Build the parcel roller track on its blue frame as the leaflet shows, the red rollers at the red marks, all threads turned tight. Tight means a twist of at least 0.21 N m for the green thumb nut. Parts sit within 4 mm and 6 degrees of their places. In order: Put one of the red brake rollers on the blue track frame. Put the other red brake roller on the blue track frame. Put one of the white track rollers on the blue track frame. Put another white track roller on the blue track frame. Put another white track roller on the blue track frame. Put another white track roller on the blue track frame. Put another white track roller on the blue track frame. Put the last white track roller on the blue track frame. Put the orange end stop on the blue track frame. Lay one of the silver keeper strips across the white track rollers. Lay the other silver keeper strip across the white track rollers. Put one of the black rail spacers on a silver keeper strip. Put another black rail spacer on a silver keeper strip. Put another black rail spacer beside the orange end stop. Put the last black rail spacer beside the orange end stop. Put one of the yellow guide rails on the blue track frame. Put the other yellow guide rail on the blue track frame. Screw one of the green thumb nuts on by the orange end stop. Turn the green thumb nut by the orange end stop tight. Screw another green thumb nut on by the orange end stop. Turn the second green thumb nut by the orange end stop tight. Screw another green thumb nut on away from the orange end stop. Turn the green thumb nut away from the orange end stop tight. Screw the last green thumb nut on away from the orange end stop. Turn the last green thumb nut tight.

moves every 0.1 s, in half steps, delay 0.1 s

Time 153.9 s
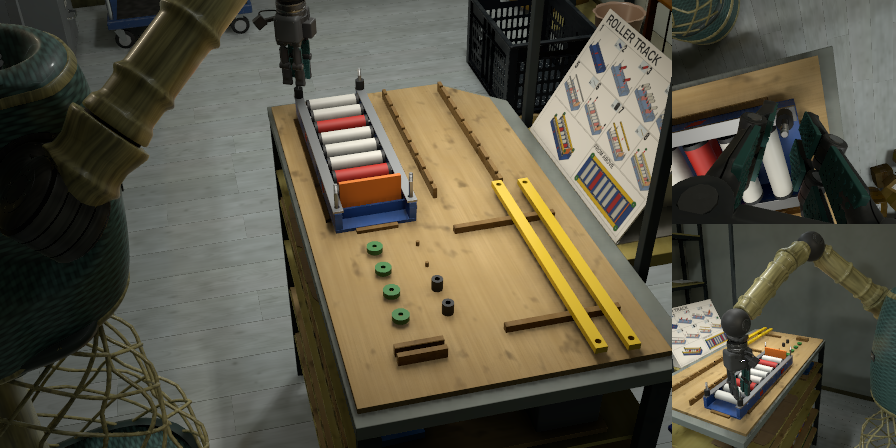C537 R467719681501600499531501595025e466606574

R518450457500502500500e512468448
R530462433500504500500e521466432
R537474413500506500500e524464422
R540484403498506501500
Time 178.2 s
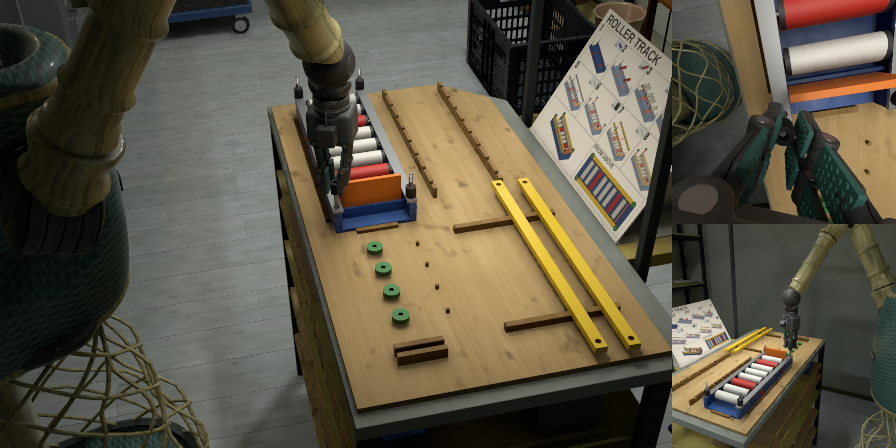C537 R489722573500600498597500476015e455571506

R498500501
hold
R499500498
R501502497
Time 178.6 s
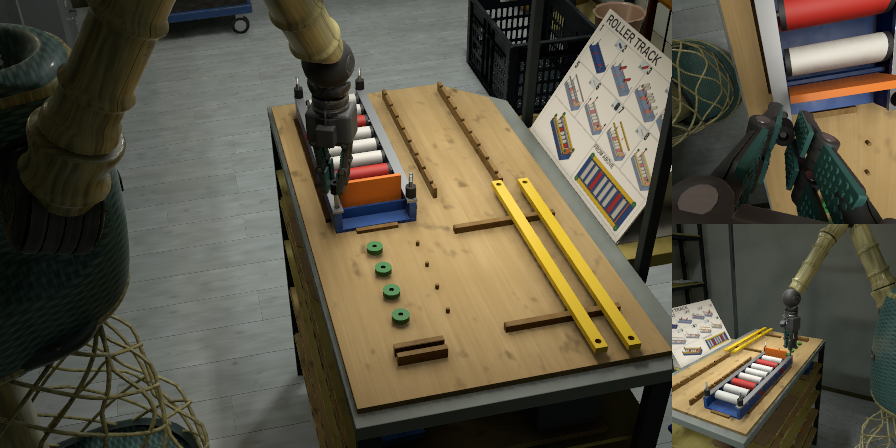C537 R489722573500600498597500476015e454570506

hold
R502502499
hold
R501502502
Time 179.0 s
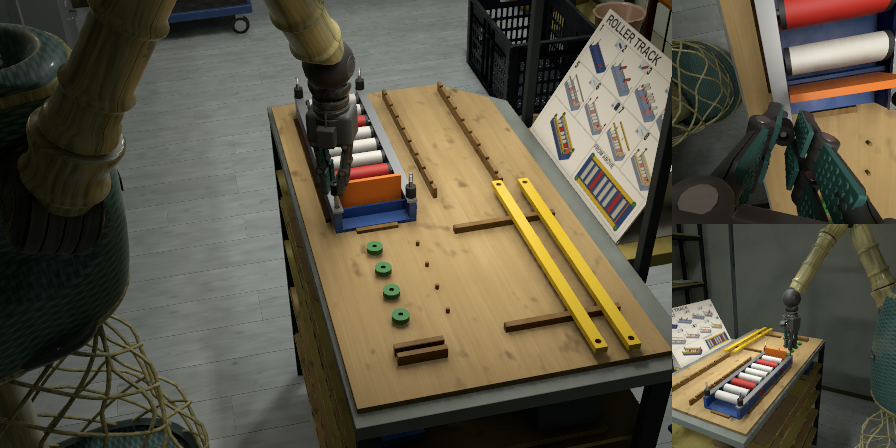C537 R489722573499600499597500476015e455571506

hold
hold
hold
R500498500
R500496500
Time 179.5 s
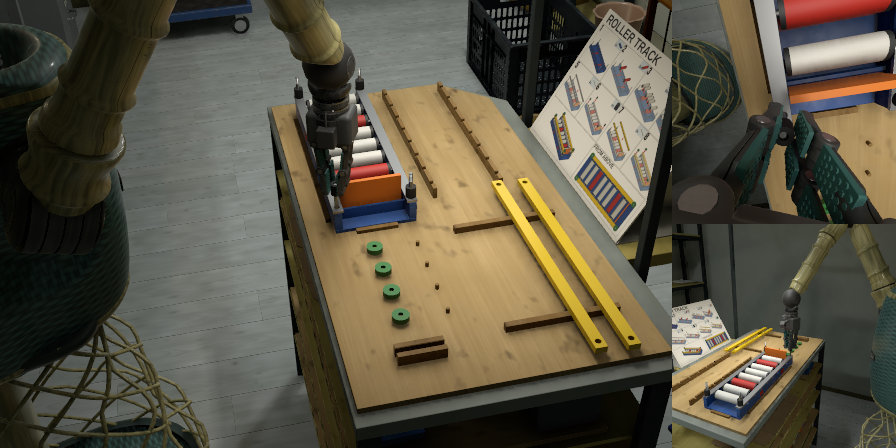C537 R489722573500600498597500476015e455571507

hold
hold
R502502499
R501502504
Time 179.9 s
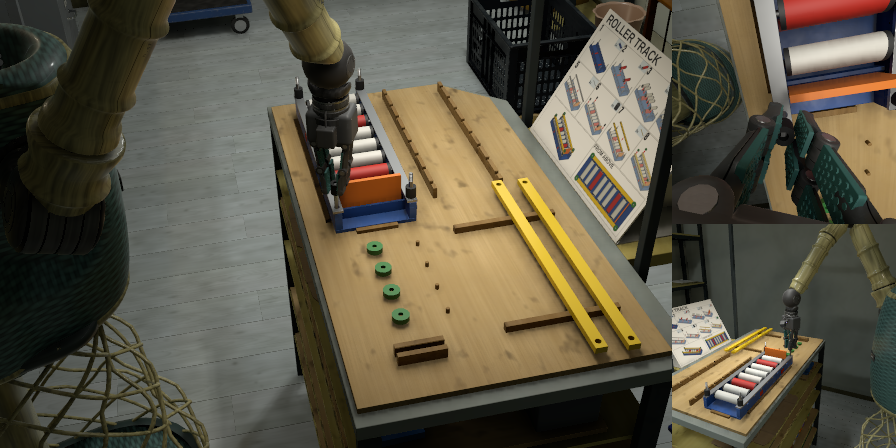C537 R489722573500600498597500476015e455571506

hold
R498502501
hold
R500502500
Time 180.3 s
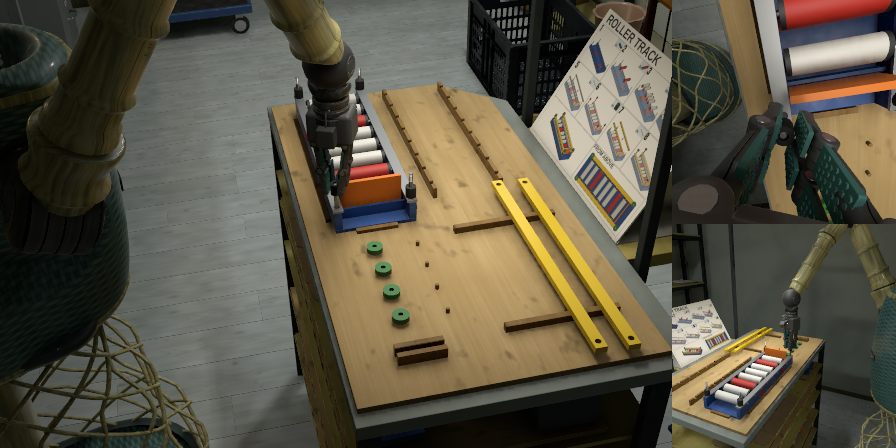C537 R489722573500600498597500476015e455571507

R502504499
R500508500
R501510502
R501510502
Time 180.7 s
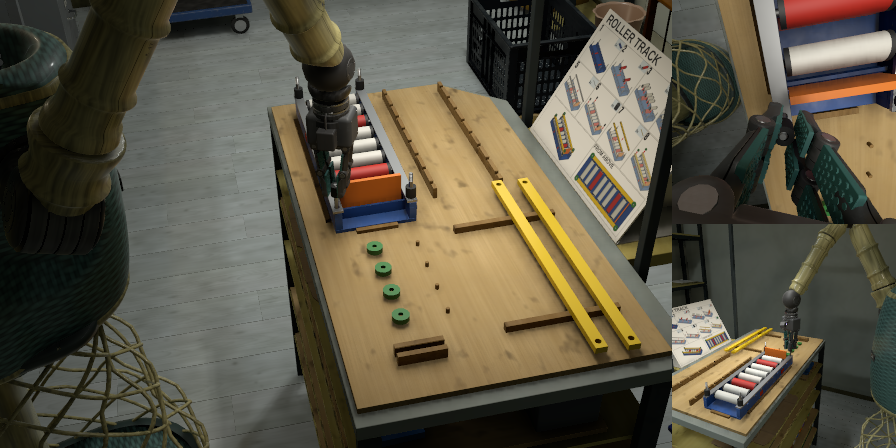C537 R489724573500600498597500476015e455571508

R500510500
R500510500
R500512500
R501510502
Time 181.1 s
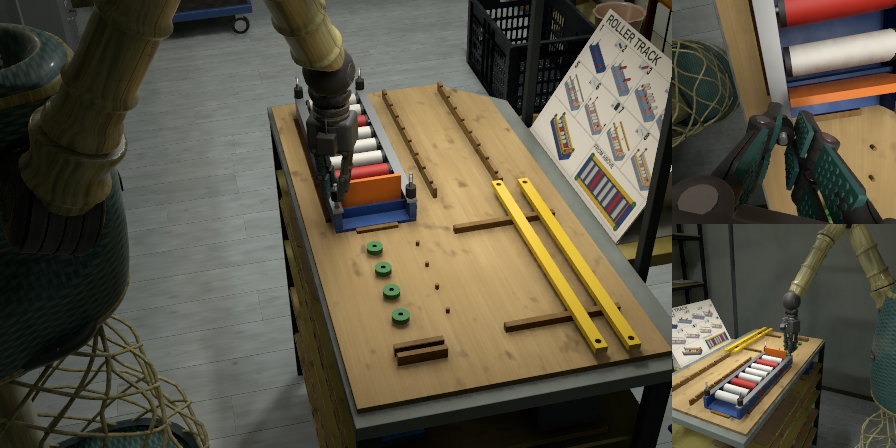C537 R489726573500600498597500476015e456572510

R501510502
R500510500
R500510500
R500510500
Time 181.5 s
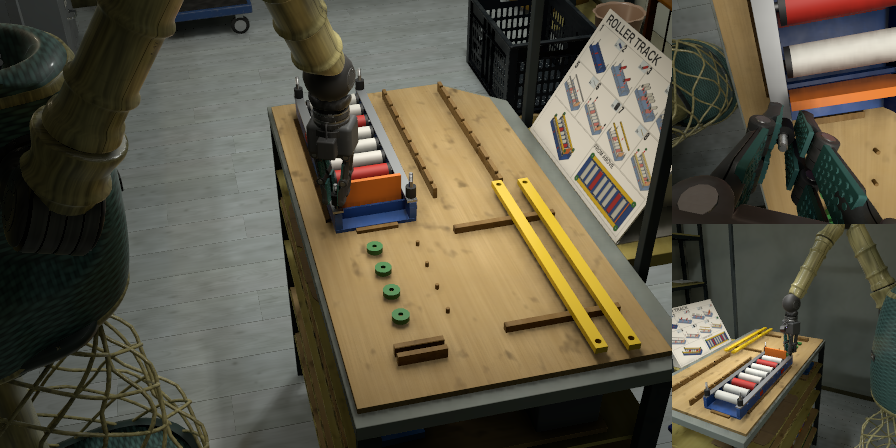C537 R489728573500600498597500476015e457572512

R500510500
R500510500
hold
R500502500
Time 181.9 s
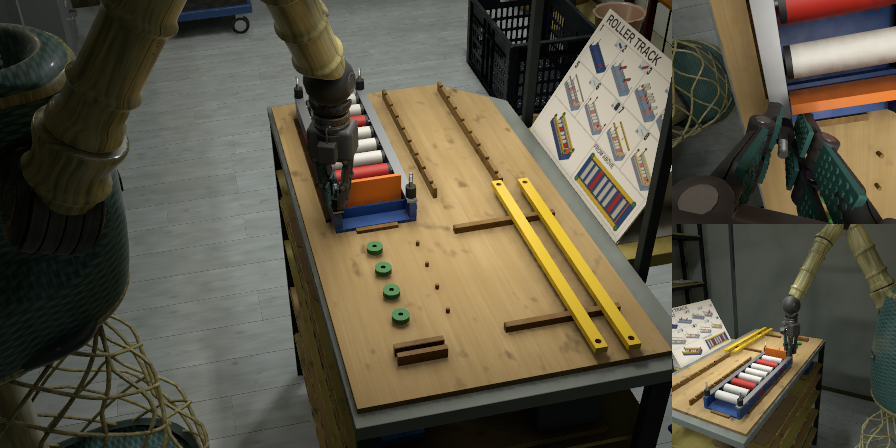C537 R489730573500600498597500476015e458573513

hold
hold
R500500500500500500510
hold
hold
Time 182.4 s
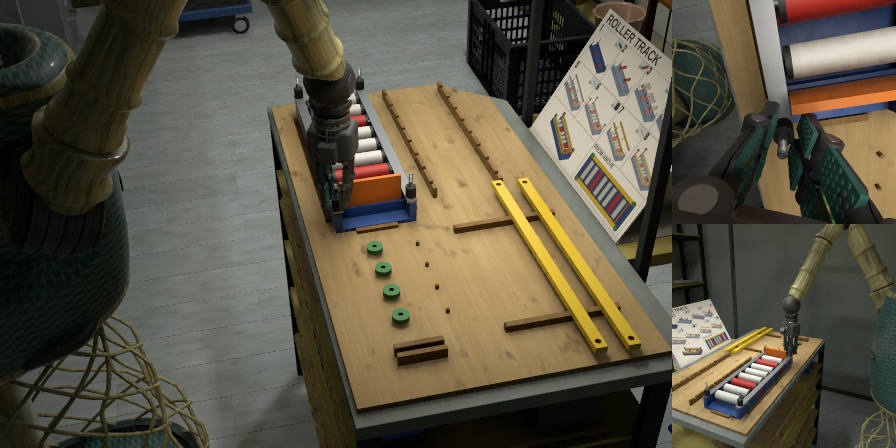C537 R489730573500600498597500476025e458573513

hold
R499498503
R498488501
R500474500
R500458500
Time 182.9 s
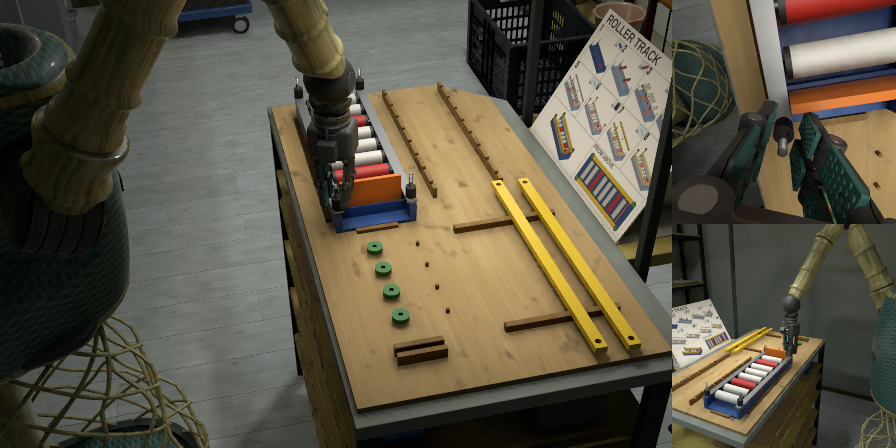C537 R489728573500600498597500476025e457572511

R500446500
R504442499
R514448497500498500504
R536464488500496500500
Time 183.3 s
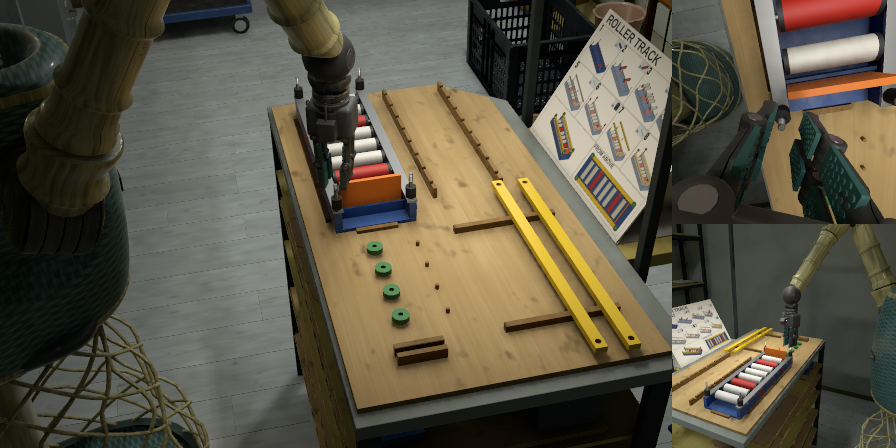C537 R490716573500600499597500477025e452569502

R559478480500492500500
R580492473500488500500e544528453
R591504469500486500500
R598512464500486500500
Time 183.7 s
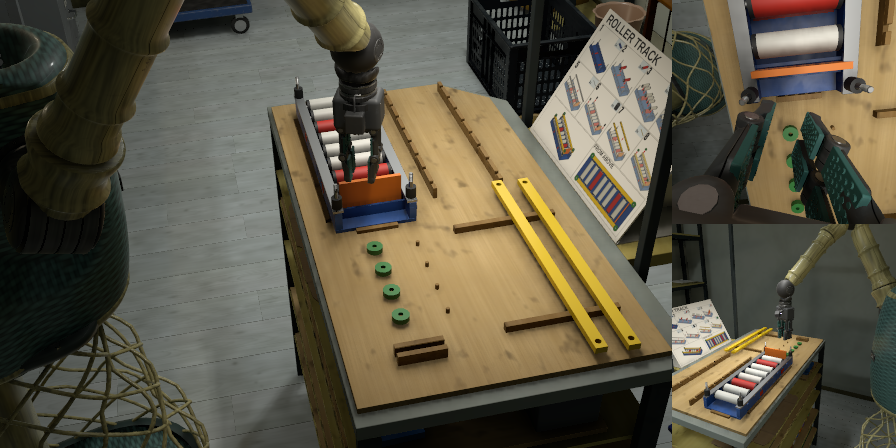C537 R506714567500600499599500485029e460574492

R598516464499486498500
R597520467499486498500
R597522467499486498500
R597526467499486498500
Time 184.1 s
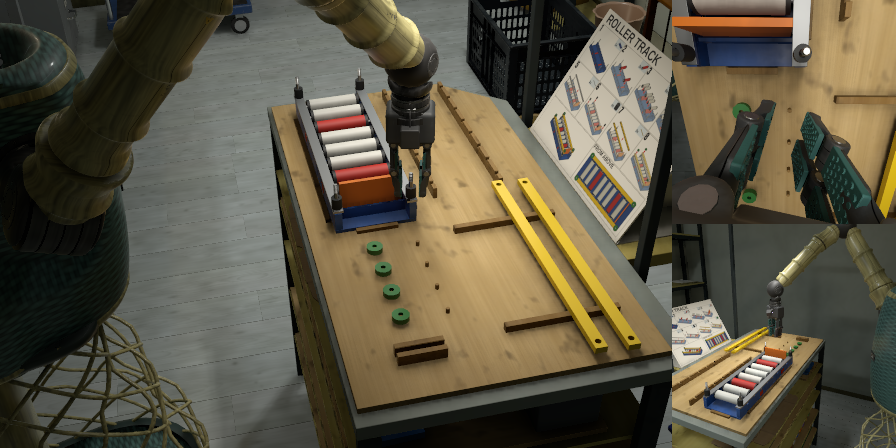C537 R528718559500600499600500495029e472584485

R595528468499486498500
R595528470499486498500e552554478
R597530469499486498500
R597532467499486498500
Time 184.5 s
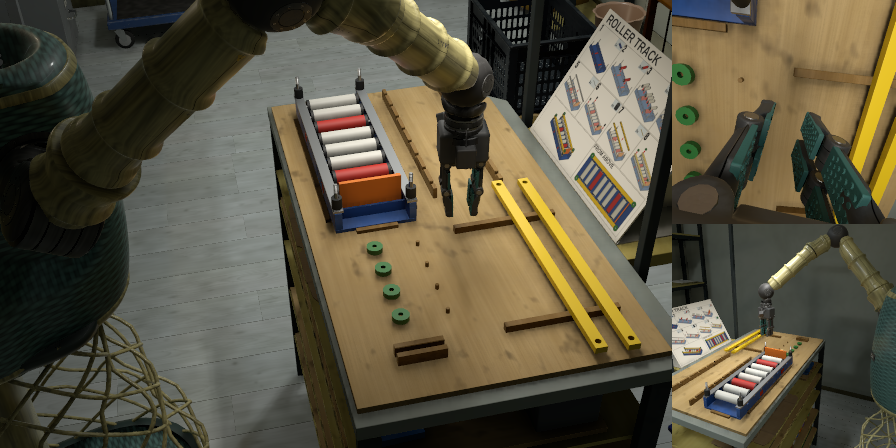C537 R549724552500600498600500506029e483596481

R595532468499486498500
R593532468501486497500
R587532471501486497500
R576530475499488498500
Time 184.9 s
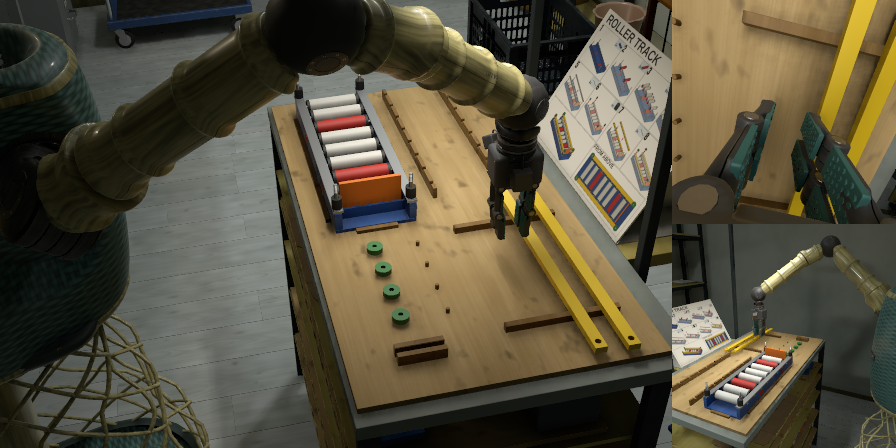C537 R566730545500600499599501515029e490605479

R559526481499492498500
R537518490499494498500
R519510495
R506504500
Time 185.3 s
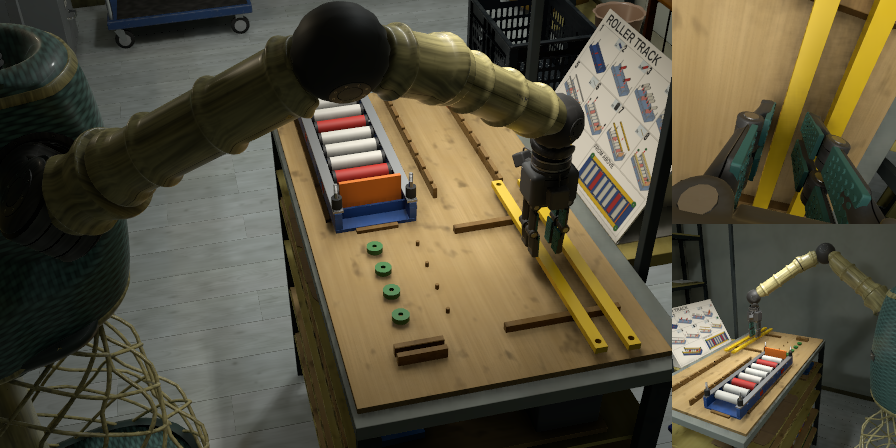C537 R578736541500600498598501521029e497615479

hold
hold
R500498500
R500502500
R498512501
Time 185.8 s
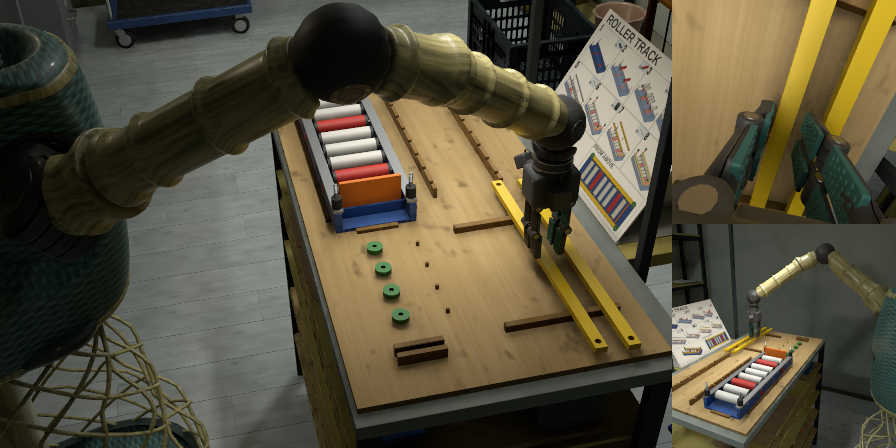C537 R578736541500600498598500521029e497615480

R497524503501500502500
R499526503e511520496
R500522500e509516495
R500512500e504506499
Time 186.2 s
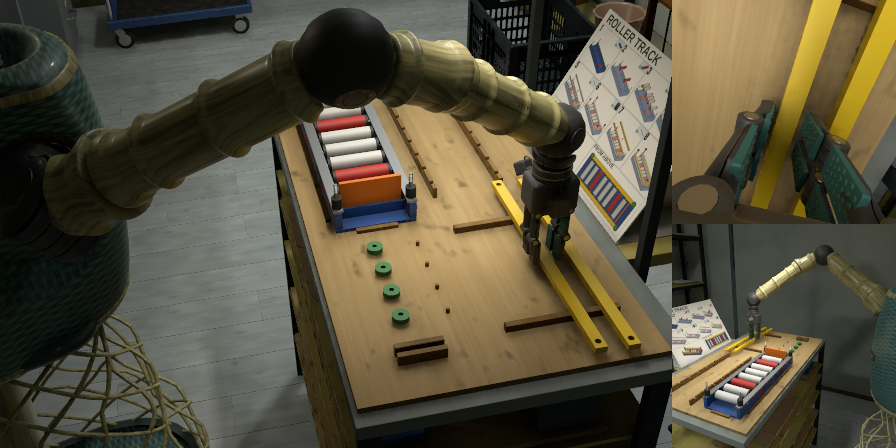C537 R578740542499600498598501521029e499617480

hold
R499498503
R498498501502500499471
hold
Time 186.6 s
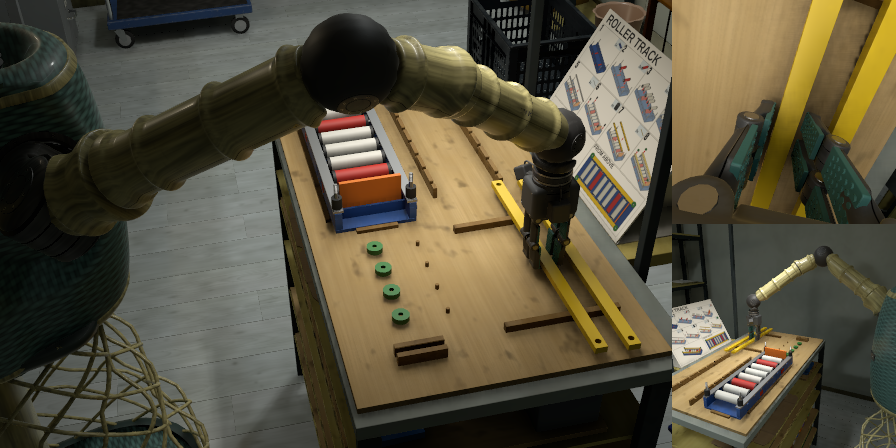C537 R578742542500600499598501521029e499618479

hold
hold
hold
hold
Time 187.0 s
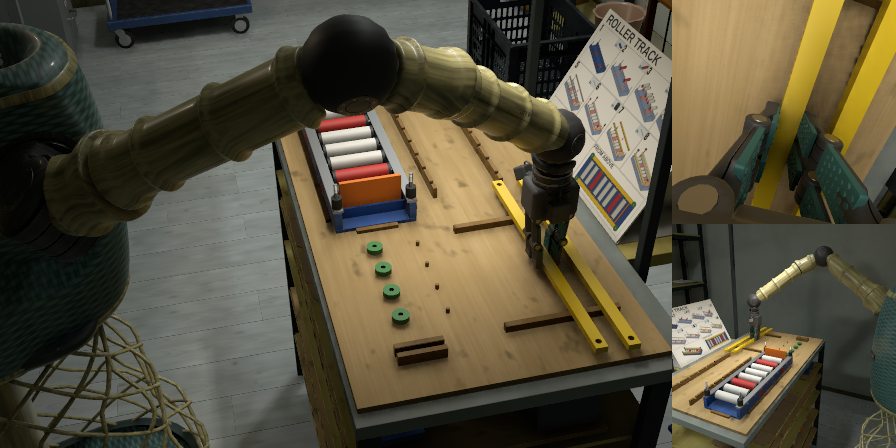C537 R578742541500600499598500521019e499618479

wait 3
R498498501
hold
hold
R498488501
R497474503
R492454507
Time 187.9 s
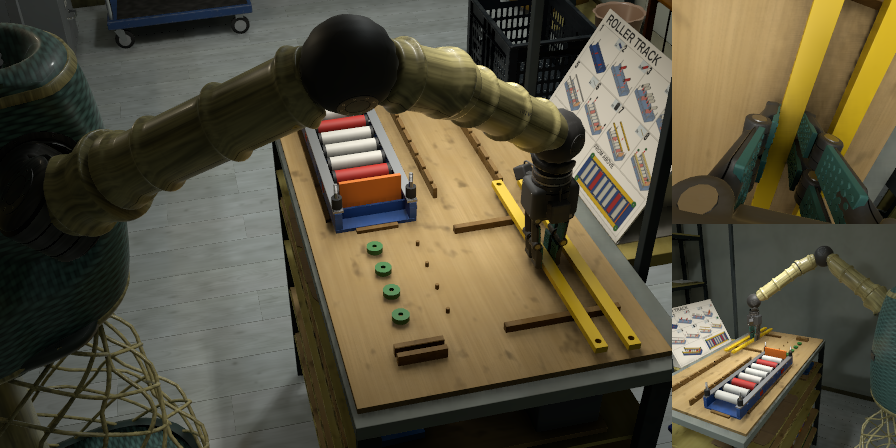C537 R578741541500600499598500521019e499618479

R482440515
R461436532
R440442549498500501500
R428450562
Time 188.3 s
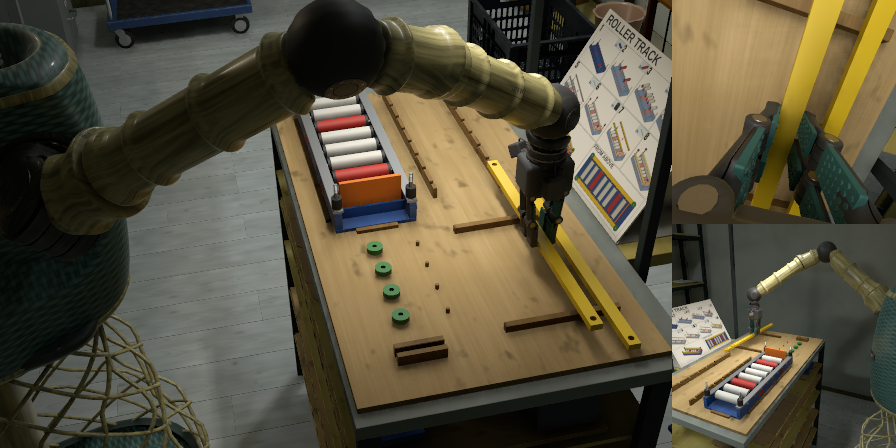C537 R572729546500600500598500521019e493608480

R423458566e470456522
R419464568500500500500e471460524
R419470568e471460530
R416474571e471462537
